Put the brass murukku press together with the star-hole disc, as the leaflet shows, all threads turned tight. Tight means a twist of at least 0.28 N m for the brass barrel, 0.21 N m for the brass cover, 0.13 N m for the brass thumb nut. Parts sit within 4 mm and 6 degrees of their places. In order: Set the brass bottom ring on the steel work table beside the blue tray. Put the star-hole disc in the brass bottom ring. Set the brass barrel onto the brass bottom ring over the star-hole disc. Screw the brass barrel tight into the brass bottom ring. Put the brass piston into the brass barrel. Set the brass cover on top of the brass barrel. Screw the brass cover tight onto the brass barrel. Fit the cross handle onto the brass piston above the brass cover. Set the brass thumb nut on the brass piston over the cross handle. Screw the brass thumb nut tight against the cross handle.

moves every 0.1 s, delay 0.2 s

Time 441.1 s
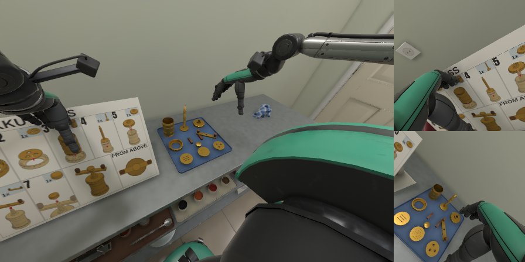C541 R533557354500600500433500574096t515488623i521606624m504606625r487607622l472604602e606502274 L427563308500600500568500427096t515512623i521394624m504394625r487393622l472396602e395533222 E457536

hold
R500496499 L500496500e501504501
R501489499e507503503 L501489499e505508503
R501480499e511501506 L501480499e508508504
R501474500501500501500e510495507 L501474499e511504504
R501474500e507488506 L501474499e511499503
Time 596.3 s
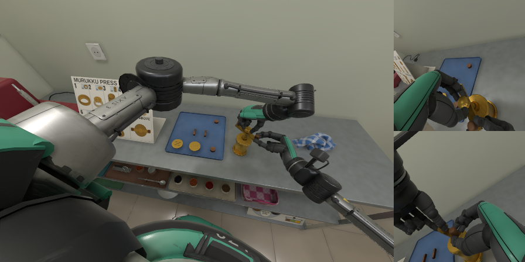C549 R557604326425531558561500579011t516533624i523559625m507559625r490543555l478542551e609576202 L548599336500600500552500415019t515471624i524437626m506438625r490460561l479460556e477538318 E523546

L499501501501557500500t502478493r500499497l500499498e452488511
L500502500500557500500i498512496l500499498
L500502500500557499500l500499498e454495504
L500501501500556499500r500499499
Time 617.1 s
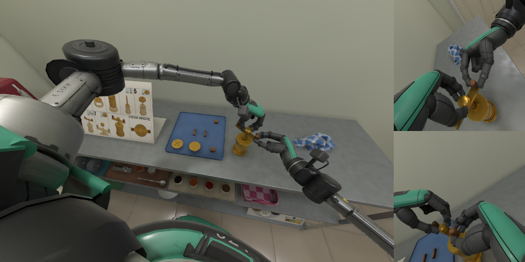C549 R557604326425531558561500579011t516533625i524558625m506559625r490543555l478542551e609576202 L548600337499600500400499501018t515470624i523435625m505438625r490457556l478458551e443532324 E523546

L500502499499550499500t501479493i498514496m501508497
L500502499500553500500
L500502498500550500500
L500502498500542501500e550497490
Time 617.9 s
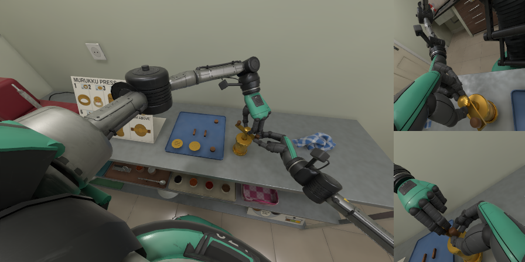C549 R557604326425531558561500579011t516533625i524558625m506559625r490543555l478542551e609576202 L548600336501600500462501592018t514470624i523436625m506438625r490457556l478458551e470544320 E523546

Rt500515495 L499500500t501483495i499510497m500506498
L499499500t501494498i500503499m500502499
L499498500t500501500i500499500m500499500
L499497500500498500500t500501500i499499500m500499500
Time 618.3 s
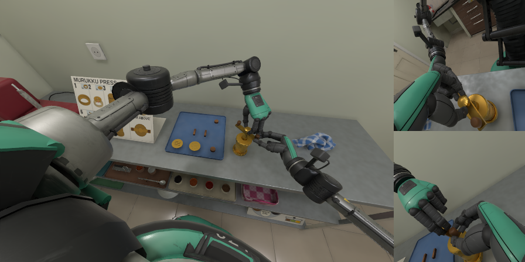C549 R557604326425531558561500579011t515533625i524558625m506559625r490543555l478542551e609576202 L548600336501600500463500593018t514470624i524436625m506438625r490457556l478458551e471544320 E523546

L499494500500486500500t500501500i499498500m500498500
L499491500499472501500t500502500i500498500m500498500
L498492501499458500500t500504500i500496500m500496500e453496510
L499495501500450500500t501503500i500498500m500496500r500502503l501502502e446492507
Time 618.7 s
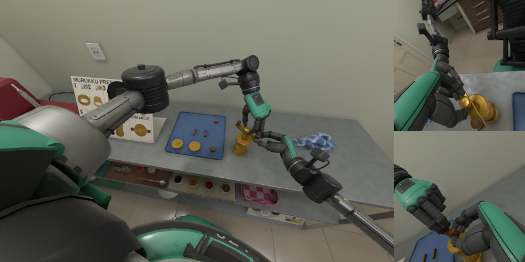C549 R557604326425531558561500579011t515533625i524558625m506559625r490543555l478542551e609576202 L548598336500600501451499587023t514472624i523434625m506436625r490457556l478458551e468543321 E523546

L499497500500448500500i500499500m500496500r500502506l500502505e452488504
L500499500500450499500m500498500r500502506l500501504
L500499500500454499500r500500503l500501503
L500500499499457499500r500500502l500500502
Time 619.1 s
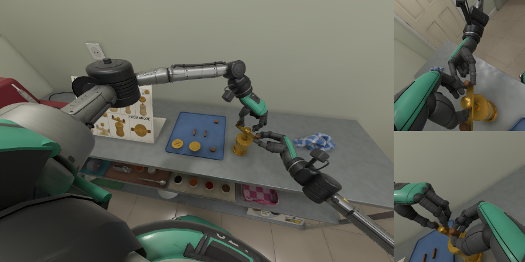C549 R557604326425531558561500579011t515533625i524558625m506559625r490543555l478542551e609576202 L548597336499600500406499535029t515475624i523431625m506431625r490459560l478460554e449541324 E523546

L500499499499459500500r500501503
L500500500499459500500l501500502
L501500500500457500500r500500502l501500502
L501500500500454500500r500500502
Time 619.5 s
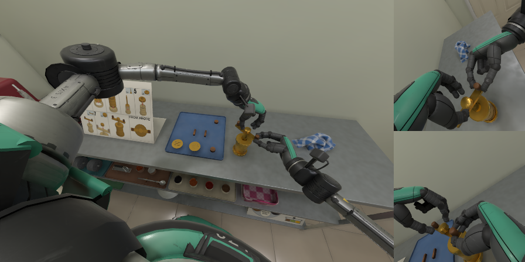C549 R557604326425531558561500579011t515533625i524558625m506559625r490543555l478542551e609576202 L547597336500600500403500474030t515475624i523431625m506431625r490460564l478461557e441533324 E523546

L500500500500449500500l500500502
L500500500500445500500r500500501
L500500500500443501500e544504498
L500501500500443501500
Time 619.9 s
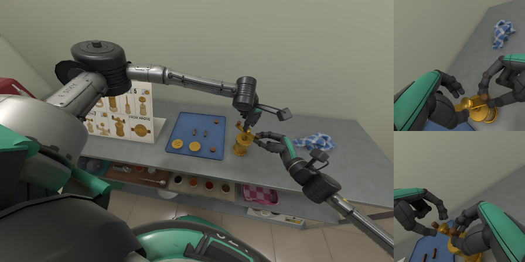C549 R557604326425531558561500579011t515533625i524558625m506559625r490543555l478542551e609576202 L548597336501600500441500419030t515475624i523431625m506431625r490460566l479461559e447532324 E523546

L500502499500442501500
L500504498499444501500e550512487
L500506498499451502500e544511485
L499506498499462502500e533507487
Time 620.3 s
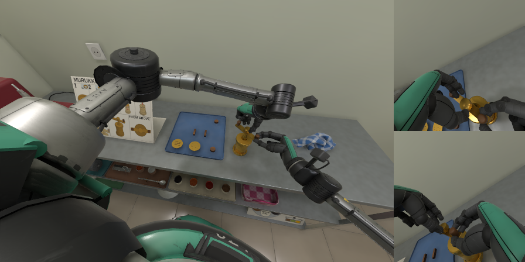C549 R557604326425531558561500579011t515533625i524558625m506559625r490543555l478542551e609576202 L548597337501600501519500402030t515475624i523431625m506431625r490460566l479461560e465535322 E523546

L499504499499479501500e518502492
hold
L499500500500499500500
Lm500499500
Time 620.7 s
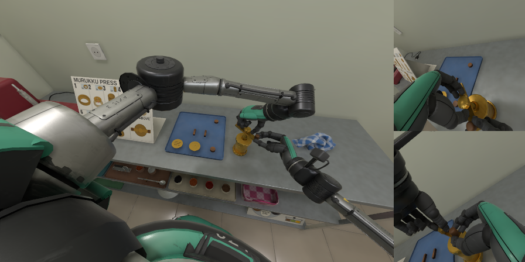C549 R557604326425531558561500579011t515533625i524558625m506559625r490543555l478542551e609576202 L548599336500600500560500420029t515475624i523431625m506431625r490460566l479461560e479538317 E523546

hold
Lt500496500i501504500m500504500
L500500500t500495500i501505500
Li500505500m500505500
L500500500t500501500i500506500m500505500
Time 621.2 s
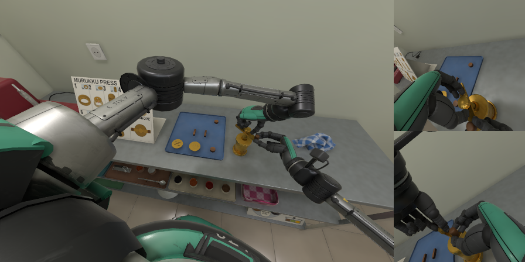C549 R557604326425531558561500579011t515533625i524558625m506559625r490543555l478542551e609576202 L548599336500600500560500420028t515475624i523432625m506432625r490460566l479461560e479538317 E523546

Li500501500m500505500
Lt501497500i500502500m500501500
Lt501487497i499505498m500503498r500499498l500500499
Lt502481495i498508497m499506497r500500497l501500497
hold
L500501500t502483495i498509497m500508497r500500497l501500497
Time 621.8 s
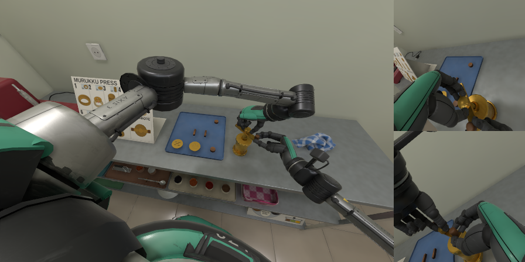C549 R557604326425531558561500579011t515533625i524558625m506559625r490543555l478542551e609576202 L548599336500600500560500420020t515472624i524437626m506437625r490460565l479461559e479538317 E523546

L500501500500504500500i499510497m500508497r500500497
L499502500500516500500t502483495r500500497l500500498
L499502501500530500500t502480494i498512497m500509496r500500497l500500498
Rt502515495i498492497 L500502501500544500500t502478493i498513496m500510496l500500498e466489513
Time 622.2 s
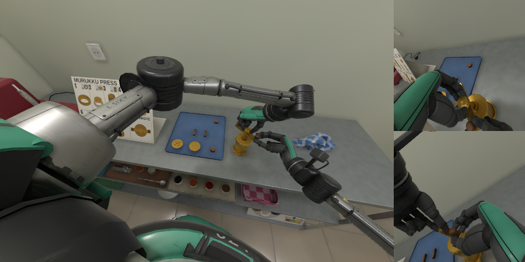C549 R557604326425531558561500579011t515533625i524558625m506559625r490543555l478542551e609576202 L548600336500600500556500417019t515471624i524437625m506437625r491460562l479461556e479538318 E523546

L500502501501553500500r500500497l500499498
L499502501501557500500r499499498l500499498e452488511
L499502501500557500500
L500502501500557500500t503477492r500499499l500499499e454494504
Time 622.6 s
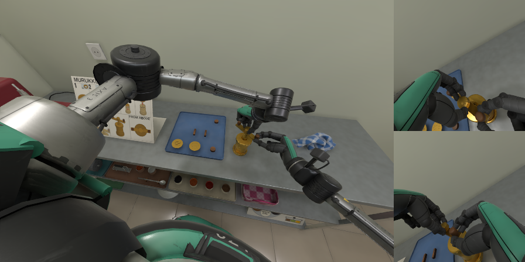C549 R557604326425531558561500579011t515533625i523558625m506559625r490543555l478542551e609576203 L548600336500600500495500400018t514471624i524437625m506438625r491460558l479460553e466534322 E523546

L500502501500556499500
L500502501500551499500r500499499l500499499e471493500
L500502501500545499500e482490499
L500502501500542499500
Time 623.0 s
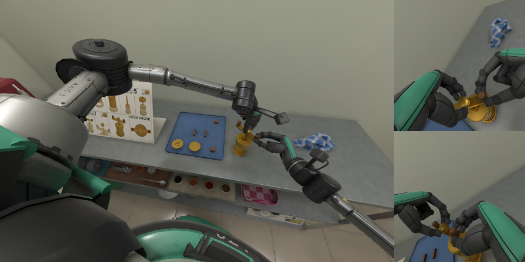C549 R557604327425531558561500579011t515533625i523558625m506559625r490543555l478542551e609576203 L548600336499600500425499434018t515471624i524437625m506438625r490459557l478459552e448532324 E523546

L500502501500539499500r500499499
L500502501500537499500
L500502501500538500500
L500502500500542500500e512536499
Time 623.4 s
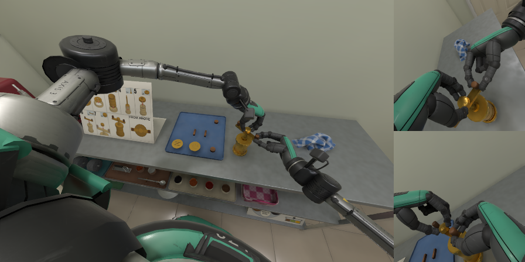C549 R557604327425531558561500579011t516533625i523558625m506559625r490543555l478542551e609576203 L548600336499600500401499487018t515471624i525437625m506438625r490458556l478458551e443530324 E523546

L500502500500546499500
L499503500499550499500
L499503500500554500500
L500503499500551500500
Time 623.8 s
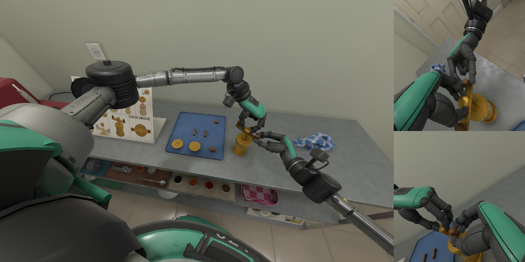C549 R557604326425531558561500579011t516533625i523558625m506559625r490543555l478542551e609576202 L548600337500600501411500546018t516470624i525437626m506438625r490458556l478458551e448542324 E523546

Rt500515495 L500503499499543500500
L499503499499527500500e533497492
Lt499478493r499499500
L498502499
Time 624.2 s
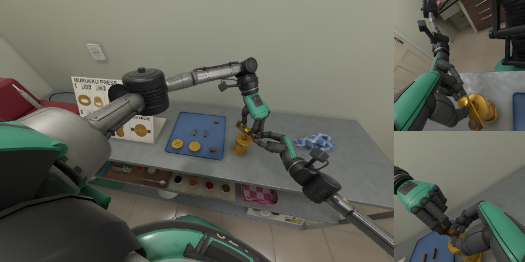C549 R557604326425531558561500579011t516532625i523558625m506559625r490543555l478542551e609576203 L548600337501600500458500591018t518471624i524437626m506439625r490458556l478458551e468545321 E523546

L498502499500501501500
hold
Lt498482494i498511496m500506497
L499501500t499493498i499504499m500502499
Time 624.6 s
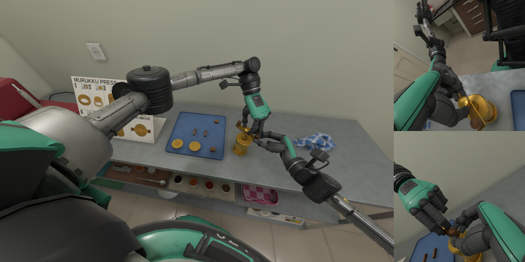C549 R557604326425531558561500579011t516532625i523558625m506558625r490543555l478542551e609576202 L548600336500600500462500592018t518471624i524437626m506439625r490457556l478458551e471544320 E523546

Rm500495499 L499500500t500501500i500499500m500499500
L499499500t500501500i500499500m500499500
L499497500500499500500t500501500i500498500m500498500
L499494500500489500500t500502500i500498500m500498500
L499491501500476500500t500504500i500496500m500496500
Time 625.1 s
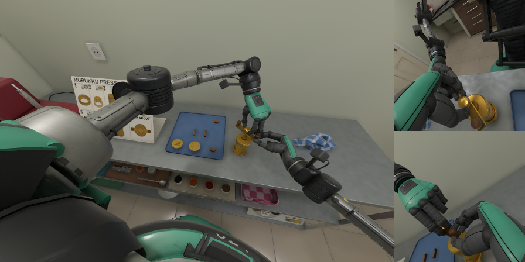C549 R557604326425531558561500579011t516532625i523558625m506559626r490543555l478542551e609576202 L548600336500600500462500593022t518473624i524435626m506437625r490457556l478458551e471544320 E523546

L499493501500462500500t499503500i500496500m500496500r500501502l500501501
L499495501500453500500t498501500m500496500r500503503e450494508
L499498501499449499500r500502506l501502505e451490505
L500499500499449499500r500501505l501501503
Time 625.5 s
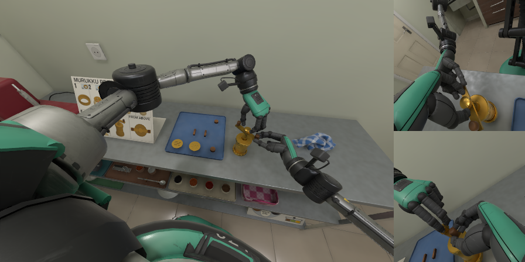C549 R557604326425531558561500579011t516532625i523558625m506559626r490543555l478542551e609576202 L548597336499600501435499576029t518476624i524431626m506433625r490457557l478459551e460543323 E523546

L501500500500453499500t499500500i499500500
L501499500500458499500r500500502l501501503e482477500
Rt499515495i499493497 L500499500499460500500r500500502
L500500499499460500500r500500502e497498500
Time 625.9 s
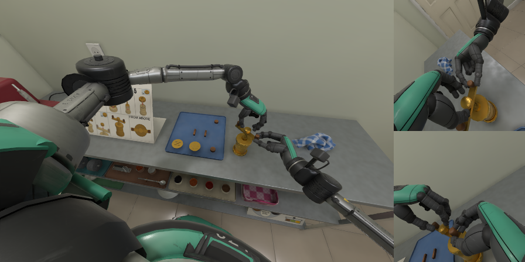C549 R557604326425531558561500579011t516532625i523558625m506559626r490543555l478542551e609576202 L548597337500600501401499515030t516476624i524430626m506431625r490460562l478460555e444538324 E523546

L500501499500458500500r500500502l500500502e501515500
L500502501500454500500r500500502
L501501501500450500500
L501504500500451500500
